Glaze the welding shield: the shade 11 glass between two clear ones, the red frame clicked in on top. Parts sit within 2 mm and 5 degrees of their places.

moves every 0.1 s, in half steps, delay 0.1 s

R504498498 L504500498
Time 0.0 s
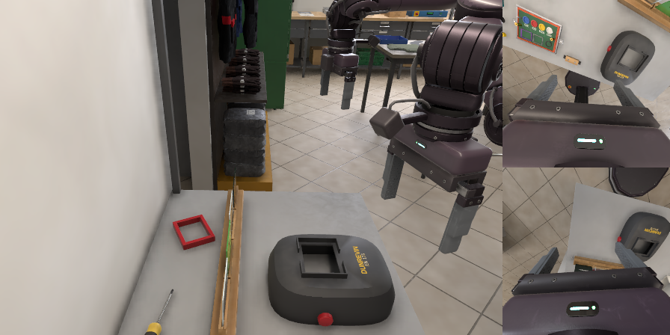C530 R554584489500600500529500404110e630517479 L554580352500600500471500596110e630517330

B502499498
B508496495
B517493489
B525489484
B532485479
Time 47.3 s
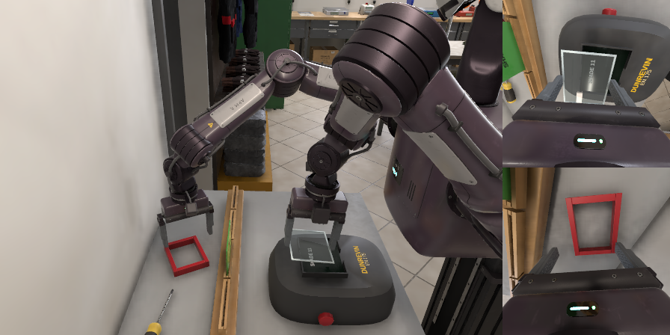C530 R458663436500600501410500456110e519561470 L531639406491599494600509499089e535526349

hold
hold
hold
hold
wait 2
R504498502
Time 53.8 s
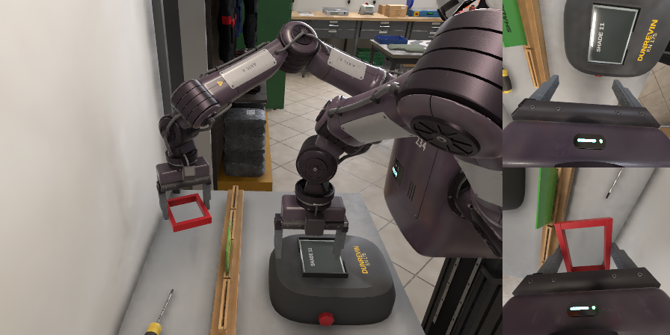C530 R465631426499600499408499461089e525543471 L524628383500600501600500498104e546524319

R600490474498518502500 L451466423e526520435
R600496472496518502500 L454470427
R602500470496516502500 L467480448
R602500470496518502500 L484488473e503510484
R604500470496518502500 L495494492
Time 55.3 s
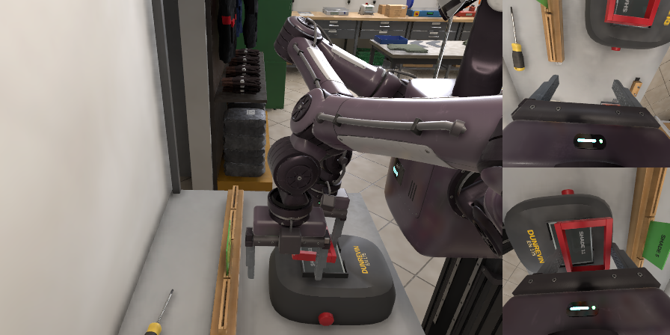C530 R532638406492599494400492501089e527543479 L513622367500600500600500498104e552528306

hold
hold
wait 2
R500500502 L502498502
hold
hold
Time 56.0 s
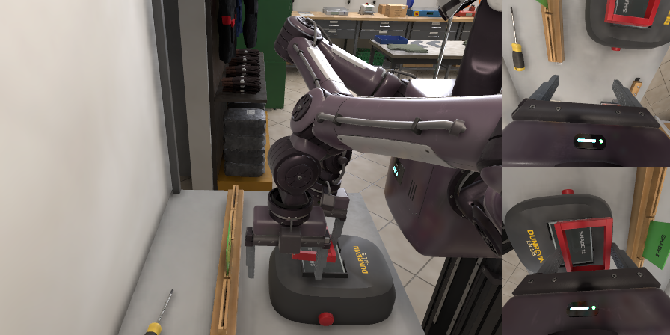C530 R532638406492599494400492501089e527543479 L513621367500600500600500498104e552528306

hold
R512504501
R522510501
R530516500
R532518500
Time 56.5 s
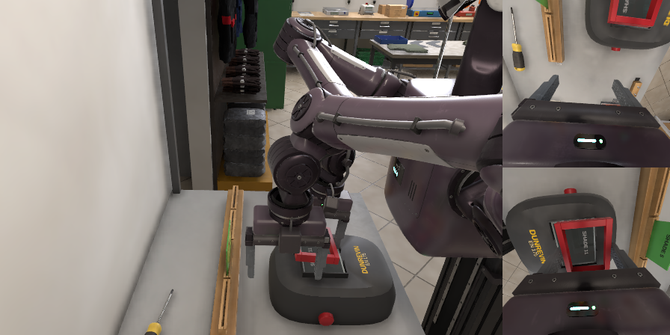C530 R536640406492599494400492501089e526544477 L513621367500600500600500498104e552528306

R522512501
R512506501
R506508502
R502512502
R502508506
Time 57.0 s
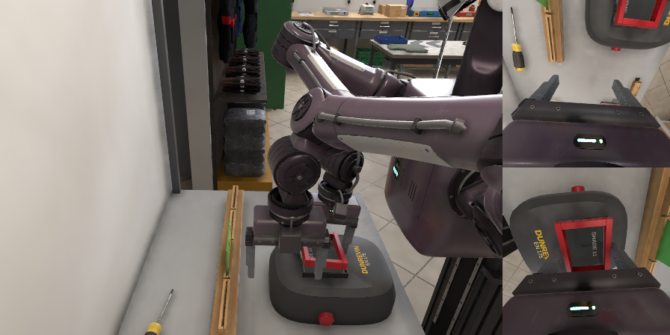C530 R538643406492599494400492501089e524546475 L513621367500600500600500498104e552528306

R502502508
R502500506504502500500
R502502504506502500500
R502502502508500500500
R504502500508500500500
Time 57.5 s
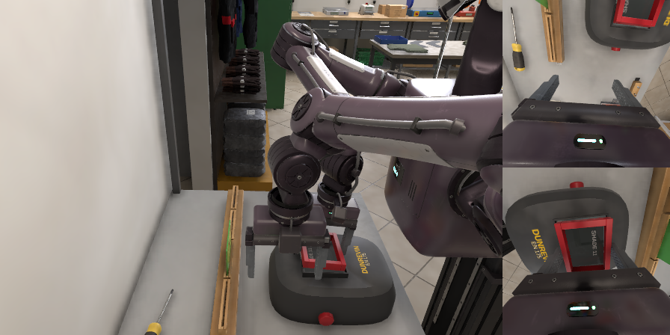C530 R538644407492600498400492502089e524546473 L513621367500600500600500498104e552528306

R506502500
R508500500502500500500
R508502500500500496500
R504502500499500490500
R502504502499500488500
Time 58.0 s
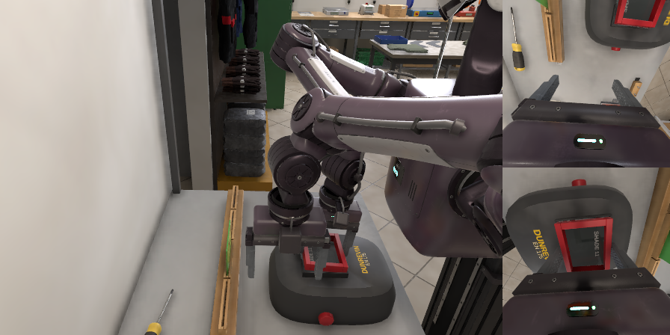C530 R539645407495600500400495501089e523546472 L514621367500600500600500498104e552528306

R502504502501500490500
R502504502500500494500
R502504500
R502502500
hold
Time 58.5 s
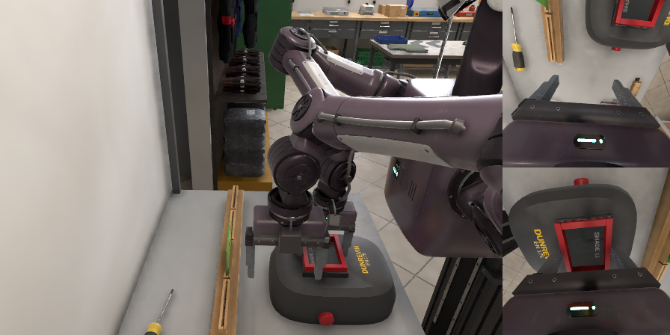C530 R539646407500600500400500501089e523548473 L514621367500600500600500498104e552528306

hold
R502504502
R502508502
R502514502
R502520502
R502522502
R502524502
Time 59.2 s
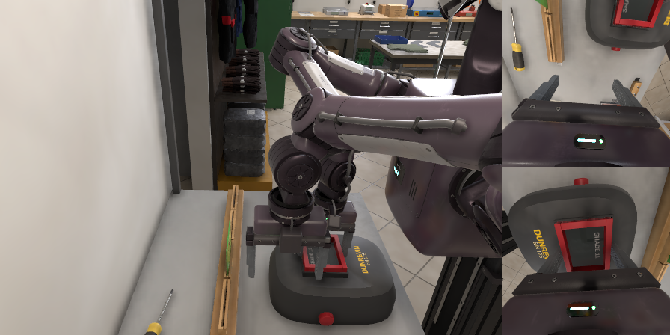C530 R539646407500600500400500501089e523548473 L514621367500600500600500498104e552528306

hold
hold
R502518502
R502510502
R502502502
R502496502
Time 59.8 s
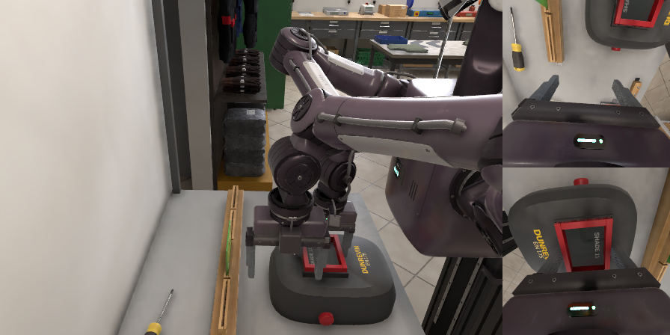C530 R539646407500600500400500501089e523548473 L513622367500600500600500498104e552529306

R502494502
hold
L504498502
hold
hold
R502498500
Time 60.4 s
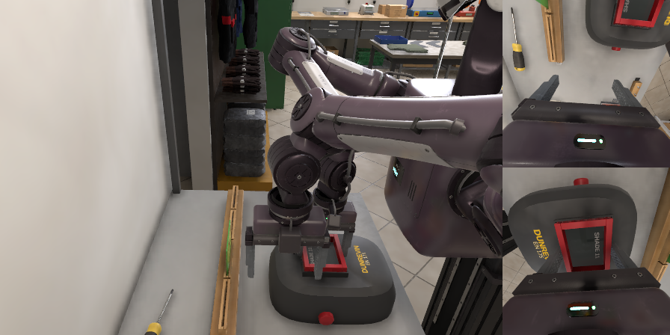C530 R539646407500600500400500501089e523548473 L513621367500600500600500498104e552528306

R502500500500500500519
hold
hold
hold
hold
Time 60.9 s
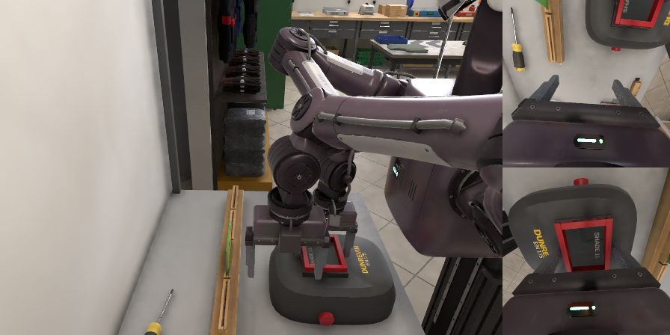C530 R539646407500600500400500501108e523548473 L513621367500600500600500498104e552528306

hold
R502498502
R502482502
R502460502e513474513
R502430502e523460519
R504410500e535442524
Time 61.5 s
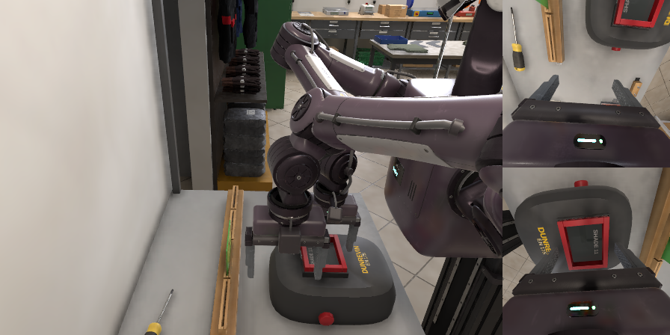C530 R539637407500600500400500501108e526543475 L513621367500600500600500498104e552528306

R504424500e539440518
R502448500e529460512
R502474502e514484507
R500492502
hold
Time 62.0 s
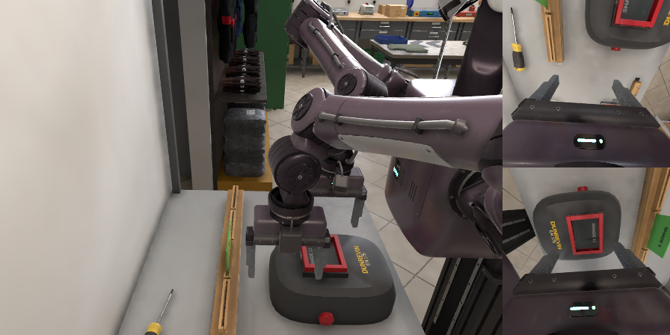C530 R539625407500600500400500501108e532534478 L513621367500600500600500498104e552529306

hold
hold
hold
R504500502
R504500502
hold
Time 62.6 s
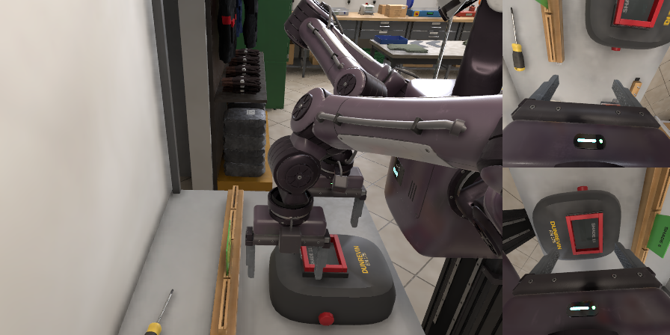C530 R539625407500600500400500501108e532534478 L513621367500600500600500498104e552529306

hold
hold
hold
hold
hold
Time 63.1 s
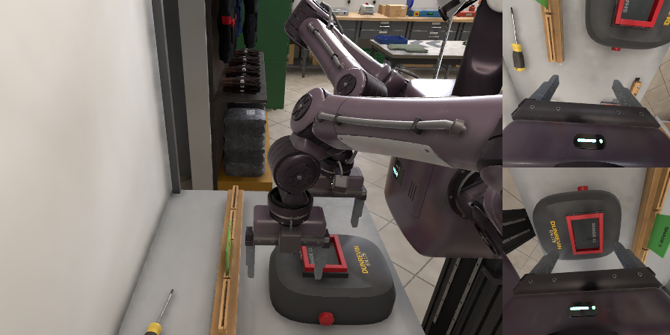C530 R539625407500600500400500501108e532534478 L513621367500600500600500498104e552529306

hold
hold
hold
hold
hold
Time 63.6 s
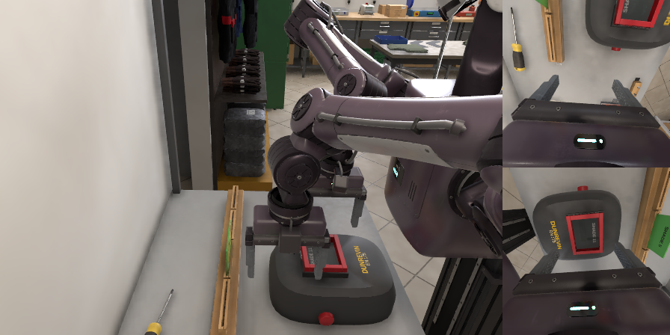C530 R539625407500600500400500501108e532534478 L513621367500600500600500498104e552529306

done
